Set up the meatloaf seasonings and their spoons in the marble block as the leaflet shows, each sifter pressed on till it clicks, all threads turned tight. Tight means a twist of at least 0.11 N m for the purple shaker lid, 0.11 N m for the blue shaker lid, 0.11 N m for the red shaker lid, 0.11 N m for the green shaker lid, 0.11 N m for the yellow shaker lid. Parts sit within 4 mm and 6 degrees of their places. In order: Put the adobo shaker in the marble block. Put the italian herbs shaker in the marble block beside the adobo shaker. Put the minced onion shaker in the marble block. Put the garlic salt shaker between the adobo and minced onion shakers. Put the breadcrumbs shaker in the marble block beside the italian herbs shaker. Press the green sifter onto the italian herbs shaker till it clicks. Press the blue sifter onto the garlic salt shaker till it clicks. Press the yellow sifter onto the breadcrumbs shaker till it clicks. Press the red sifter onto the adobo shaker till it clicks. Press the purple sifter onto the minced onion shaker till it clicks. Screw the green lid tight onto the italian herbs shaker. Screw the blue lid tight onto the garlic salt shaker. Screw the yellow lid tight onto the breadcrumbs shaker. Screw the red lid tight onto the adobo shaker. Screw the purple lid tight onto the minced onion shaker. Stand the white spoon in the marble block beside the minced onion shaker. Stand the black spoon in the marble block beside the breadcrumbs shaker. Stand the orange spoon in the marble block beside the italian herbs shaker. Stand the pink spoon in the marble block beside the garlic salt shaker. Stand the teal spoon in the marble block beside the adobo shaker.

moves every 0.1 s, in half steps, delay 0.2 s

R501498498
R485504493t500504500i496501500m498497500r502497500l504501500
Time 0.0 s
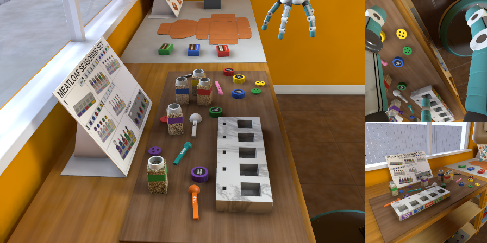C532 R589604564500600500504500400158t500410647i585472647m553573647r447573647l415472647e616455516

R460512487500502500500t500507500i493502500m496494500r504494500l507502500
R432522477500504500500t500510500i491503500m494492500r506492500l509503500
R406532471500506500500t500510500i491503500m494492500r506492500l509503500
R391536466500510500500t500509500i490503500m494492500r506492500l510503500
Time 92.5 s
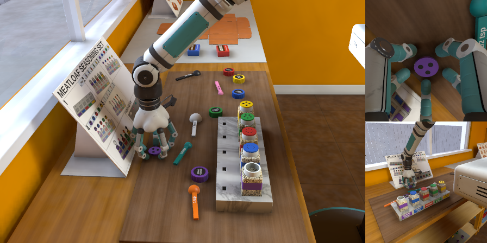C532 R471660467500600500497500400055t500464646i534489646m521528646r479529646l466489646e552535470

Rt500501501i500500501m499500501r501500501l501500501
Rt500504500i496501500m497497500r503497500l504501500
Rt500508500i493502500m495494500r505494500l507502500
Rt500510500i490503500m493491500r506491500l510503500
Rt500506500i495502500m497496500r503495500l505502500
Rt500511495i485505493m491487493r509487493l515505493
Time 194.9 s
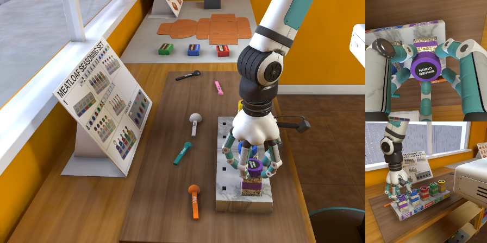C532 R534635415500600501408500460050t500468647i532490646m519527647r480527647l468489646e586489443

Ri496501500l504502500
Rt500502499i498501499m499498499r501498499l502501499
Rt500505498i495502498m496494497r504494497l506502498
Rt500508496i490503496m493490495r507491495l510503496
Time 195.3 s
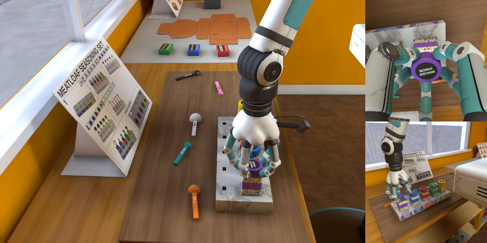C532 R534635415500600500408500460043t500471647i528491647m517524647r483524647l472491647e586489443

Ri490503495m493490494r507490495l510503495
R501498503500510500500t500508496m493490495r507491495
R501498503500548500500i491503496l509503496
R502498501499584502500
R502498501499600502500
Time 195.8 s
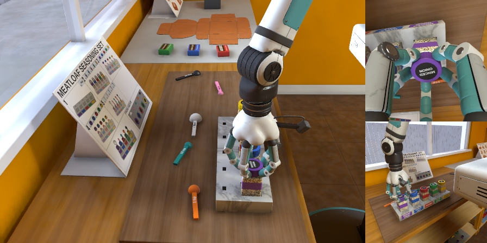C532 R534636415500600500405500468040t500472646i527491645m517523646r483523646l473491646e586490443

R501498503500602500500
R501498503500604500500
R501498503500604500500
R501498503500602500500
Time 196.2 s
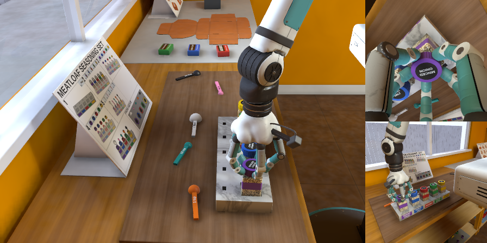C532 R534636415500600500409500541040t500472646i527491645m517523646r484523646l473491646e586490443

R501498503499602502500
R502498501499602502500
R504498501500602500500
R501498503500602500500
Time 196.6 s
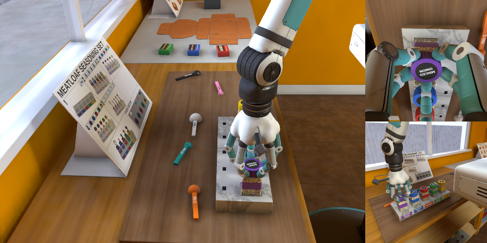C532 R534636415500600500465500594040t500472646i527491646m517523646r484523646l473491646e586490443

R501498503500604500500i491505496m491492495r505491496l508501497
R501498503500604500500
R503498503500604500500i494510497m487496496r500487496l510497497
R504498501500586500500i495510497m485499496r497485496l512493496
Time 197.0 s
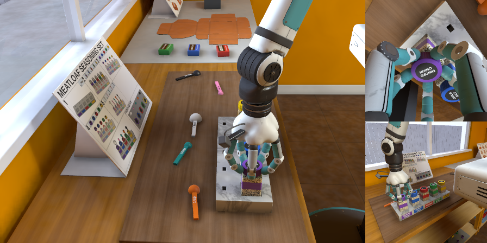C532 R534636415500600500541500591040t500472646i525487645m520519646r488526645l472495646e586490443

R502498501500546500500i496511497r495485496l514489496
hold
Ri494506497m486500496r497486496l513494495
hold
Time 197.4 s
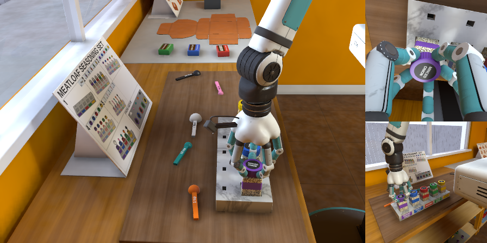C532 R534636415500600500578500563040t500471646i526492645m519519645r487525645l472493646e586490443

Rt500505498i497503498m494498498r501494498l507499497
Rt500501500i499500500m502498500r501500500l500501500
Rt500499500i500500499m503498500r500501500l499500500
Ri500501500m503498500r499501500l499500500
